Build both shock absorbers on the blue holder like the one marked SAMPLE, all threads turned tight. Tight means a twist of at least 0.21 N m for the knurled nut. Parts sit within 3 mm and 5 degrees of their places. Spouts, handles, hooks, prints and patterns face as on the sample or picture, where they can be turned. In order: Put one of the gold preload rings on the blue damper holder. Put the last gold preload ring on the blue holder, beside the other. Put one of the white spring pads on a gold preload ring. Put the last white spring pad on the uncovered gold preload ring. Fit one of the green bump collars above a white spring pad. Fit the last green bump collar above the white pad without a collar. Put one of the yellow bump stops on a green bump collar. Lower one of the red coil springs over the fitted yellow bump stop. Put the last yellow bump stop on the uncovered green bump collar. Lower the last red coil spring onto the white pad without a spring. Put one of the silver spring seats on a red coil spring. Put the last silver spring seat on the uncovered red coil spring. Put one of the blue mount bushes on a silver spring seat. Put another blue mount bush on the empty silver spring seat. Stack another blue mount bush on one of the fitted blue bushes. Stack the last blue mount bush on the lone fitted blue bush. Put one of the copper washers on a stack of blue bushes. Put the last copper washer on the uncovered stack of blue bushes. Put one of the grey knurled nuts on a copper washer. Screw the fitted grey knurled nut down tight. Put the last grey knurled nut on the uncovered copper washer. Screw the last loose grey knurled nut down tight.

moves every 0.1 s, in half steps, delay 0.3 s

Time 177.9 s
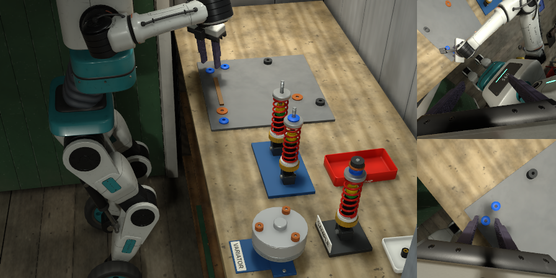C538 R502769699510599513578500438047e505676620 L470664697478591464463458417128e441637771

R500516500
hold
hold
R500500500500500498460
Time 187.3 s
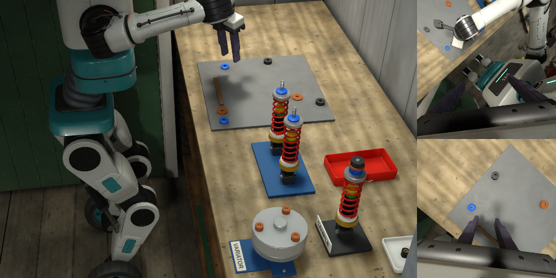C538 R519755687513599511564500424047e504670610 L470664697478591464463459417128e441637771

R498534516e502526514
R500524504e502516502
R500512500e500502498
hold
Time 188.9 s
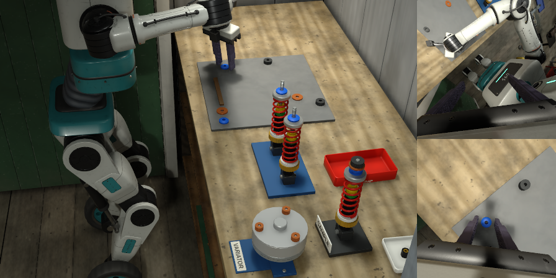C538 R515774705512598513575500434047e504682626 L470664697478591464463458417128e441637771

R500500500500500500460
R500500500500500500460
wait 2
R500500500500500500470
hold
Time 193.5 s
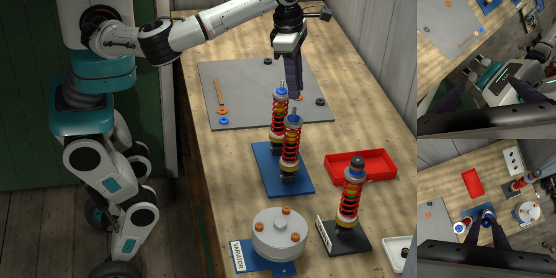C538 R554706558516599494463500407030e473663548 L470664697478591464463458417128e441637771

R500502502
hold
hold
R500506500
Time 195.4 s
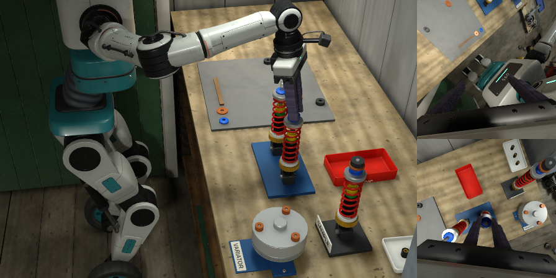C538 R554720556516598493462500407030e472669545 L470664697478591464463458417128e441637771

hold
hold
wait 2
R488498504
R474494511
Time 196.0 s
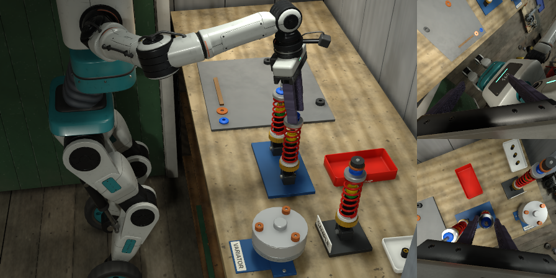C538 R554720556516598493462500407047e472670545 L470664697478591464463458417128e441637771

R451492523
R433494536
R433512556500502500500e465514477
R440532573502506502500e476510485
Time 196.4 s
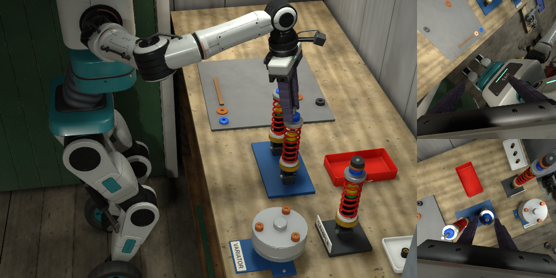C538 R550719558516598493462500407047e470670543 L470664697478591464463458417128e441637771

R450548581502506502500
R458556583502506502500
R462560583502506502500
R464560583502508502500
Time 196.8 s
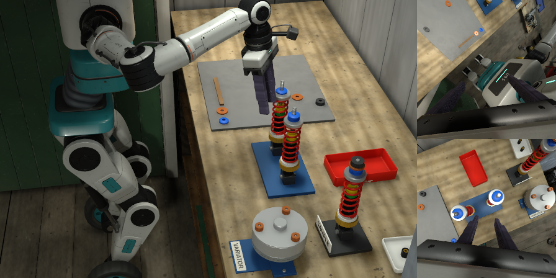C538 R537723571517598493460500409047e463673538 L470664697478591464463458417128e441637771

R464560583500508502500
R464558583500506500500e532486521
R462558583502506500500e535486525
R462558583502506500500e543486533
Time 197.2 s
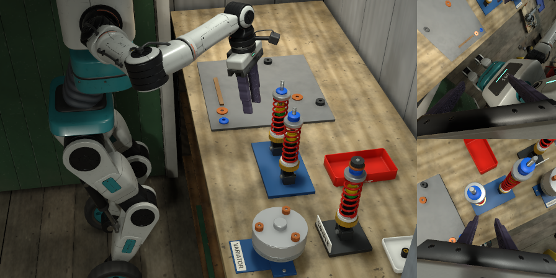C538 R529736588516598492455500411047e465674539 L470664697478591464463458417128e441637771

R464558583502506500500e553486545
R464558581502508500500
R466554575502506500500
R470552567502506502500
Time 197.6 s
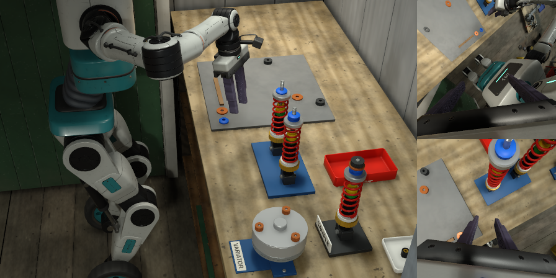C538 R520749606516598491451499413047e474671546 L470664697478591464463458417128e441637771

R479550547
R489546528502502500500
R496534510
R498522502
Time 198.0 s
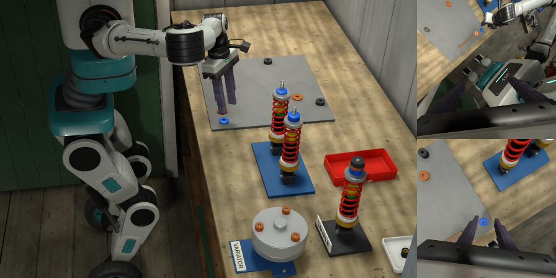C538 R514761622514598490446499416047e487670558 L470664697478591464463458417128e441637771

R500510500
R500504500
hold
hold
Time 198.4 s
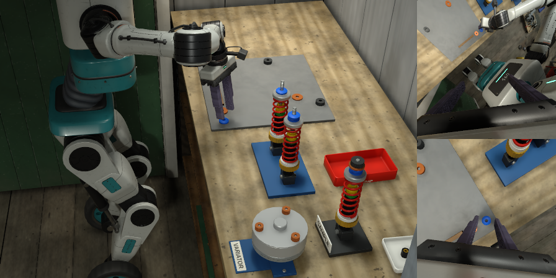C538 R513767624515598490446500416047e491673562 L470664697478591464463458417128e441637771

R500508500e502496504
R500516500
R500522500
R500526498
R500522500
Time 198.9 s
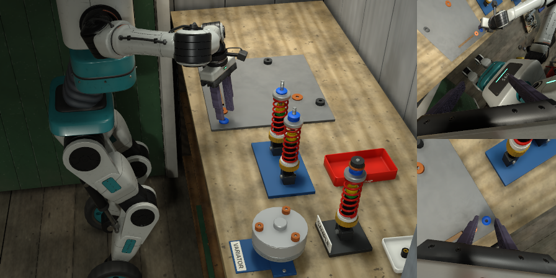C538 R513768624514599491446500416047e491673562 L470664697478591464463458417128e441637771

R500514500
R500506500
hold
hold
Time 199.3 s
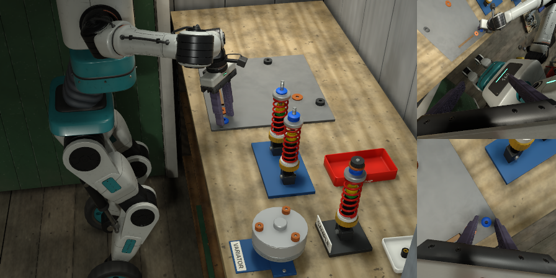C538 R513773624514599491446500416047e492675563 L470664697478591464463458417128e441637771

R500500500500500500460
R500500500500500500460
R500500500500500500460
hold
R500500500500500500460
hold
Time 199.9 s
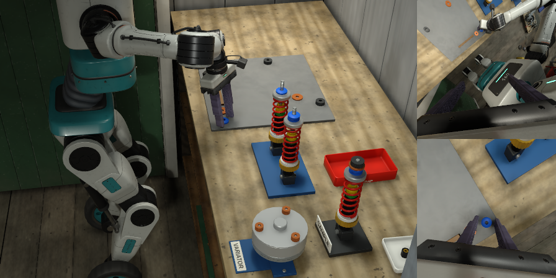C538 R513774624514599491446500416047e492675563 L470664697478591464463458417128e441637771

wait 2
R500486500
R502470498
R512446488500496500500
R525426477500490500500
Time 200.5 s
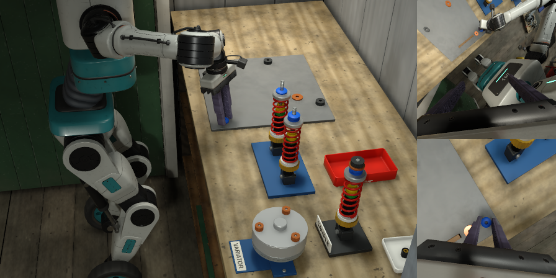C538 R513774624514599491446500416030e492675563 L470664697478591464463458417128e441637771

R535414465500488500500
R541410457500486500500e455472463
R545410455498484500500
R545410455498484500500
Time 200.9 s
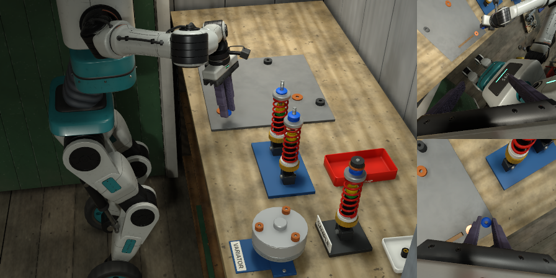C538 R514765622515598491448500415030e488672558 L470664697478591464463458417128e441637771

R547410455498484500500
R545408455498484500500
R545410455500484500500
R545410455500484500500
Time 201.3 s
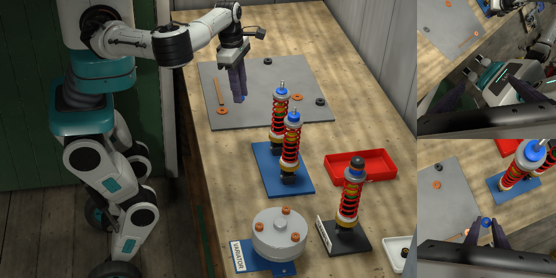C538 R525743612516599494459501409030e479667551 L470664697478591464463458417128e441637771

R545410455498484500500e494476506
R547412455498484498500e496472510
R547424455498486498500
R545438455498488500500
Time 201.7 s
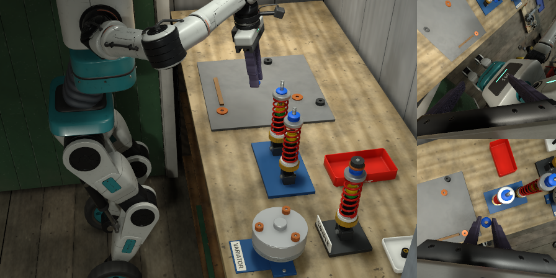C538 R534723602516599496471501404030e475665549 L470664697478591464463458417128e441637771

R543460459498490500500
R537480465
R525508477498498498500
R512530486
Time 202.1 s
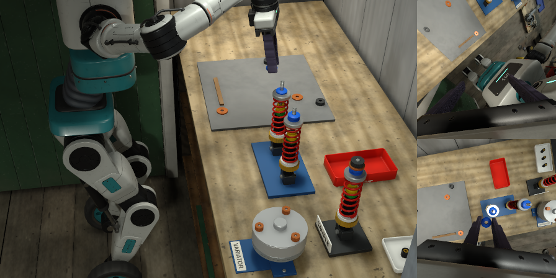C538 R544707592516599497481501402030e475660551 L470664697478591464463458417128e441637771

R504534494
R502524498
R500512500
hold
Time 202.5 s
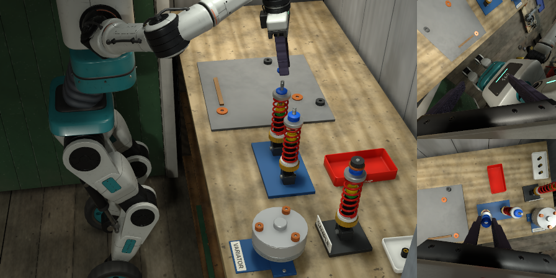C538 R550707587517599497484500401030e476661552 L470664697478591464463458417128e441637771

hold
R500508500
R500514502
R500518500
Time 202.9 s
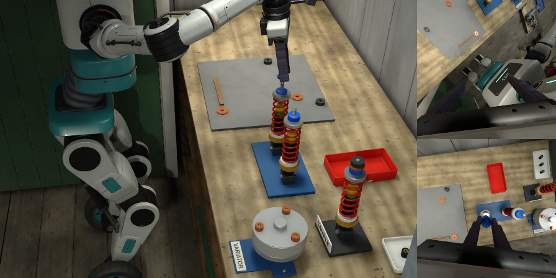C538 R550710587517598497484500401030e476663551 L470664697478591464463458417128e441637771

R500522500
R500528500
R500530500
R500526500502500500500
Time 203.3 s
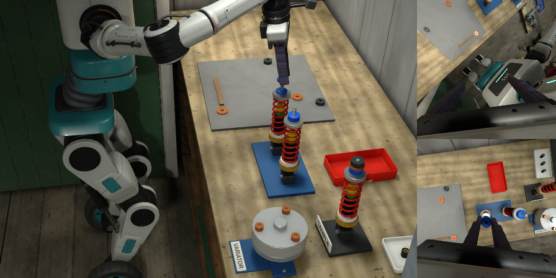C538 R550713587517599497484500401030e476664551 L470664697478591464463458417128e441637771

R498518500e496500496
R500508500
hold
hold
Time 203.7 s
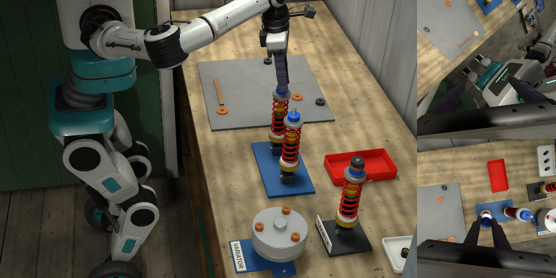C538 R550719587517599498484500401030e476666549 L470664697478591464463458417128e441637771

R500502500500500500517
hold
hold
hold
hold
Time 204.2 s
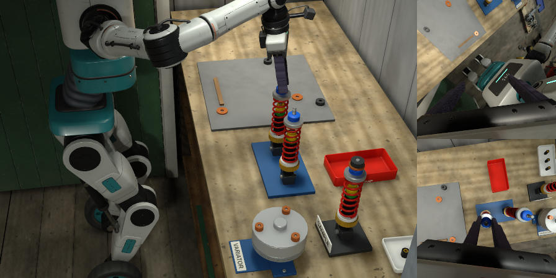C538 R550720587517599498484500401030e476665549 L470664697478591464463458417128e441637771

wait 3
R488498502
R470496505
R448492511
R432492516500498500505
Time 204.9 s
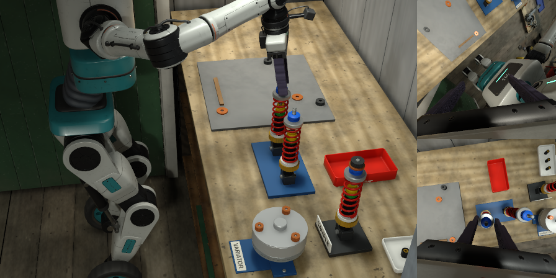C538 R550720587517599498484500401047e476665549 L470664697478591464463458417128e441637771

R439502531500496500500
R461514547500494502500
R498532564500492504500
R530546575500488504500e549482543
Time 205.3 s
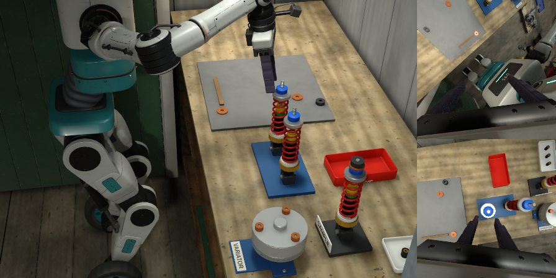C538 R542719589518598498484500401047e470667545 L470664697478591464463458417128e441637771

R548554579500488502500e559484555
R552554579500488500500e561490561
R554554581502486500500
R554554581502486500500
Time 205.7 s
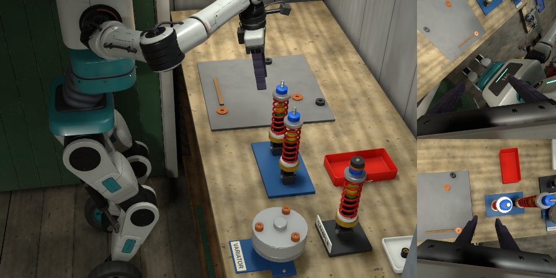C538 R538725602516599498491500400052e475666549 L470664697478591464463458417128e441637771

R554554581502488500500
R554554581500488500500
R554554581500486500500
R556554581502486498500
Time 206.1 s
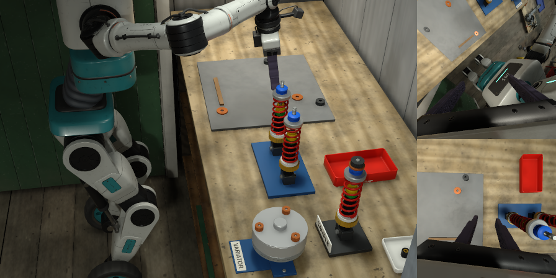C538 R549737619515599500500500400052e489665563 L470664697478591464463458417128e441637771

R556554581502486498500
R554554579500488500500
R552550577500488500500
R546548569502488498500
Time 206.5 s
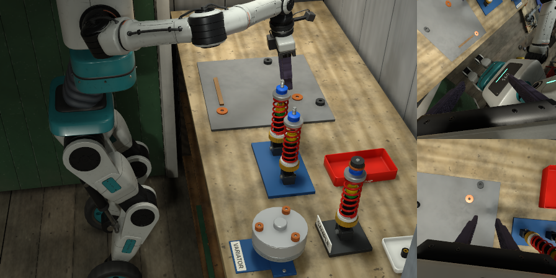C538 R560749637514599501510500400052e500671581 L470664697478591464463459417128e441637771

R533548547
R521546527500496498500
R512536510
R506524504
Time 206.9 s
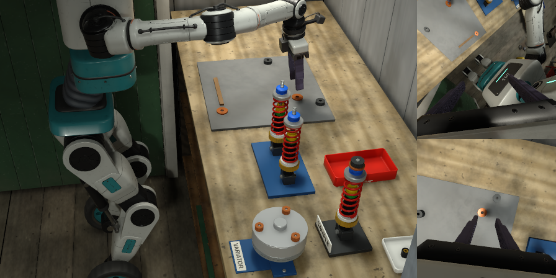C538 R571760653513599503519500402052e507681602 L470664697478591464463458417128e441637771

hold
hold
R500500498
hold
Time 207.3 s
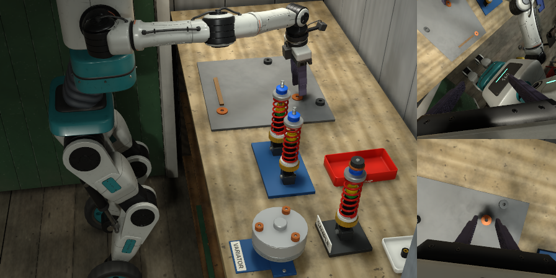C538 R573767657513599503520500402052e507687609 L470664697478591464463458417128e441637771

hold
R500508500
R500516500
R500522500
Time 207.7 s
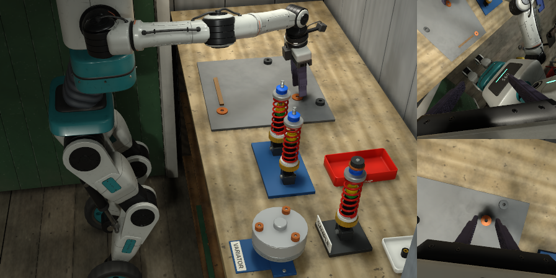C538 R574768657513599503520500402052e507687609 L470664697478591464463458417128e441637771

R500524500
R500520500
R500514500
hold
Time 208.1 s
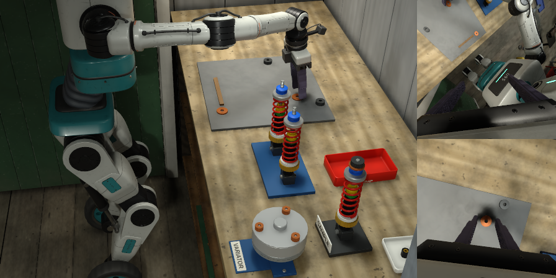C538 R574771657513599503520500402052e507689609 L470664697478591464463458417128e441637771

R500502500
R500500500500500498460
R500500500500500498460
R500500500500500500460
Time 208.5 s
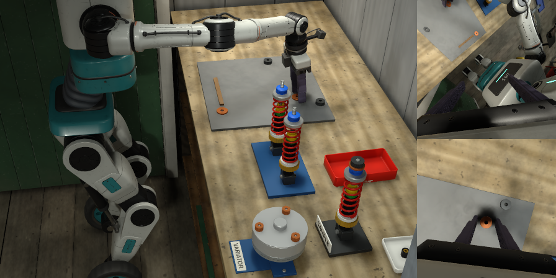C538 R574774657513599503520500402052e507691609 L470664697478591464463458417128e441637771

R500500500
R500500500500500500465
hold
hold
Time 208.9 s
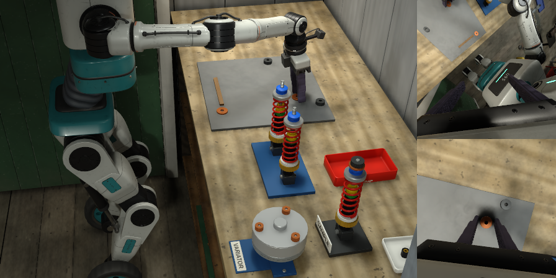C538 R574774657514599503520500402036e507690609 L470664697478591464463458417128e441637771

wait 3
R500488500
R500472496
R496450480500504500500e499462474
R491436460500508502500e497450458
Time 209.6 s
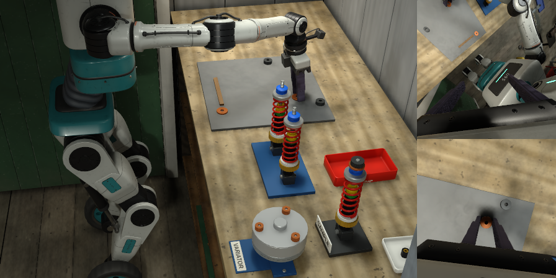C538 R574774657514599503520500402035e507690609 L470664697478591464463458417128e441637771

R487430440500514502500
R486430426500516502500
R484428420500516500500
R484428420500518500500
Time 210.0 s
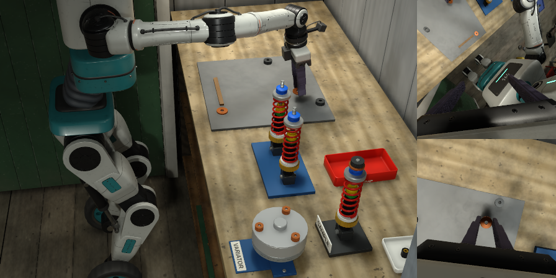C538 R573765652514599502517500402035e507683603 L470664697478591464463458417128e441637771

R484428418500518502500
R484430420500518502500
R484430420500518502500
R484428420500516502500
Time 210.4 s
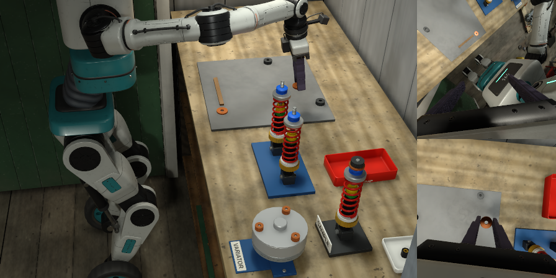C538 R570749636515599501505500400035e503673587 L470664697478591464463458417128e441637771

R486428420500516502500
R486428420498518500500e467470461
R484428420498518500500e467470465
R484430420498518500500
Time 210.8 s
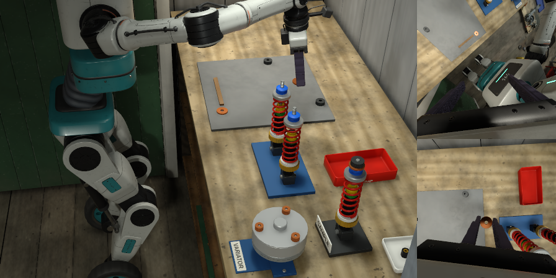C538 R566734618514599500492501400035e496667574 L470664697478591464463458417128e441637771

R484434416500518502500
R484436414500516502500
R482446410500514500500
R482458404498512500500
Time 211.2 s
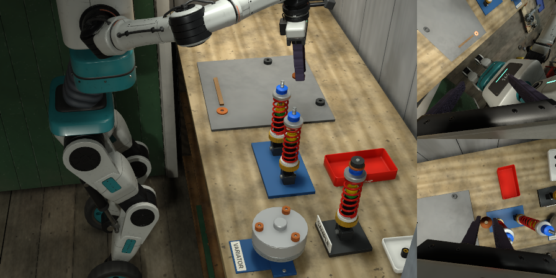C538 R563718600514599497478500402035e489661565 L470664697478591464463458417128e441637771

R480474397498510500500
R480486397498508500500e469506465
R482494406500506500500e475504471
R486500420500504500500
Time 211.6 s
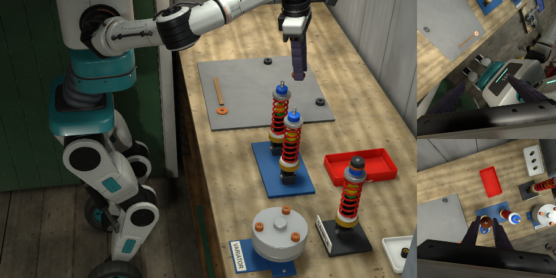C538 R559706581513599496468501405035e482660558 L470664697478591464463458417128e441637771

R489518444498504500500
R493532466
R498532486
R500522496
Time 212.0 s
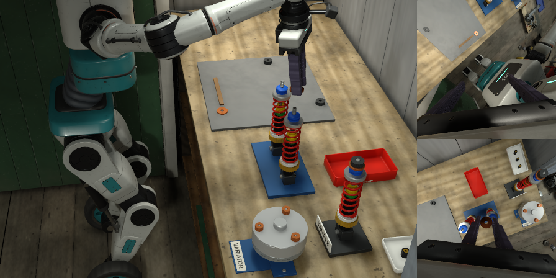C538 R556704562513599496464501407035e476661551 L470664697478591464463458417128e441637771

R500510502
hold
R500500500
hold
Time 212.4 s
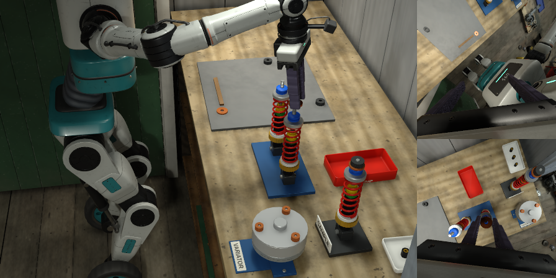C538 R554710556513599495463500407035e474665548 L470664697478591464463458417128e441637771

R500502500
R500506500
R500512500
R500516500
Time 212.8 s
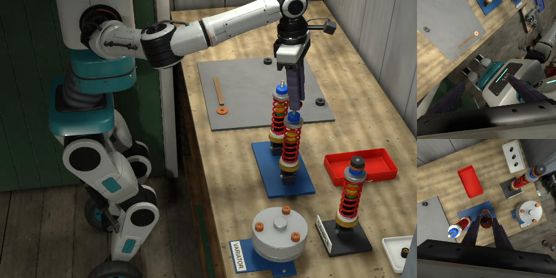C538 R554711556513599495463500407035e474665548 L470664697478591464463458417128e441637771

R500516500
R500518502
R500520502
R500518500
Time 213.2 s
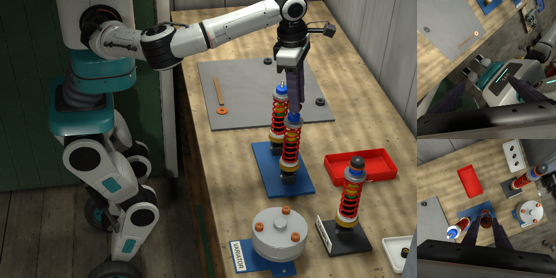C538 R554712556513599495462500407035e474666548 L470664697478591464463458417128e441637771

R500514500
hold
hold
hold
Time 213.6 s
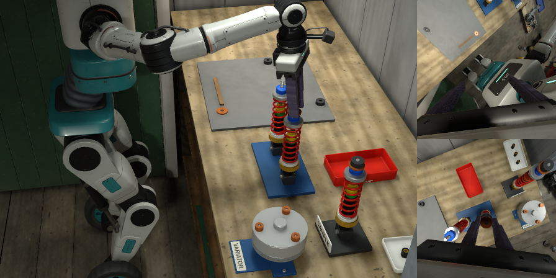C538 R554717556513599495463500407035e473668547 L470664697478591464463458417128e441637771

R500502498500500502517
hold
R500502500
hold
